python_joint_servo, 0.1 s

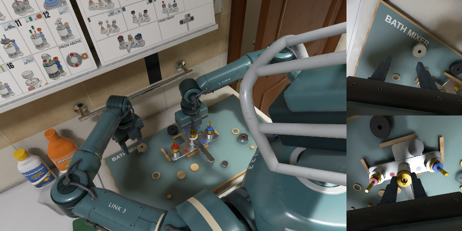R joints 100 12 -106 87 -79 76 -105, 456 1 941, -1 0 -100, -3 -100 0, 30. L joints 88 40 -91 83 -91 88 -119, 531 218 941, 0 -1 -100, 29 -96 0, 56. Torso joints 396. Base. Camera -57 310 1661, 63 -29 -72, -50 -86 -9
right.servo_j([1.737, 0.206, -1.854, 1.527, -1.387, 1.334, -1.837])
right.gripper.move(0.030)
left.servo_j([1.531, 0.694, -1.581, 1.455, -1.591, 1.531, -2.081])
left.gripper.move(0.056)
torso.move(0.396)
base.move(0.000, 0.000, 0.000)

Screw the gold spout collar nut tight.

right.servo_j([1.758, 0.199, -1.882, 1.527, -1.368, 1.315, -1.368])
right.gripper.move(0.001)
left.servo_j([1.530, 0.693, -1.582, 1.454, -1.592, 1.530, -2.082])
